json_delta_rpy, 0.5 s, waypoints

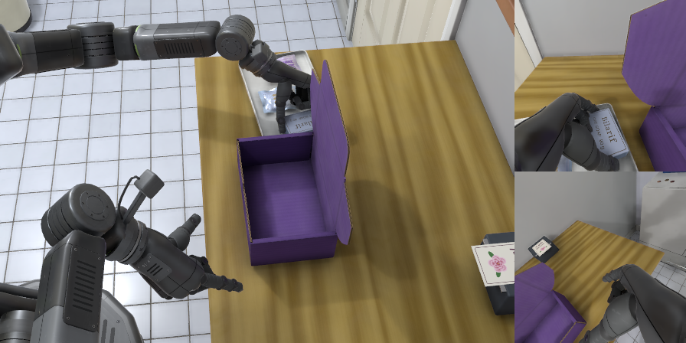R 473 -88 198, 50 57 -65, 51 -80 -31, 72, tips 15 -12 123, 16 105 124, 6 43 75, -10 40 66, -21 39 60. L 642 318 25, 17 -56 -81, -96 -28 0, 55, tips 15 0 125, 15 -97 126, 6 -43 72, -10 -40 64, -21 -39 57. Base. Camera 521 -550 1013, 2 60 -80, 100 -3 0

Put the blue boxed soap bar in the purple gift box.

{"right": {"position": {"x": 0.1, "y": 0.1, "z": -0.1}, "grip": 0.74, "thumb": {"thumb_x": -0.2, "thumb_y": 0.3, "thumb_z": 0.1}, "index": {"index_x": 0.2, "index_y": 0.2, "index_z": 0.4}, "middle": {"middle_x": 0.0, "middle_y": 0.0, "middle_z": -0.1}, "ring": {"ring_x": -0.1, "ring_y": -0.2, "ring_z": -0.4}, "little": {"little_x": -0.5, "little_y": 0.4, "little_z": 0.5}}, "left": {"position": {"x": -14.3, "y": -1.3, "z": 33.3}, "rotation": {"roll": 0.0, "pitch": 0.1, "yaw": 0.0}, "grip": 0.41, "thumb": {"thumb_x": 0.2, "thumb_y": -13.1, "thumb_z": -0.3}, "index": {"index_x": 0.0, "index_y": 13.5, "index_z": 0.7}, "middle": {"middle_x": 0.0, "middle_y": -0.1, "middle_z": -4.9}, "ring": {"ring_x": 0.1, "ring_y": 0.0, "ring_z": -4.6}, "little": {"little_x": 0.2, "little_y": -0.8, "little_z": -4.1}}, "base": {"forward": 0.1, "left": -0.1, "turn_left": 0.0}}
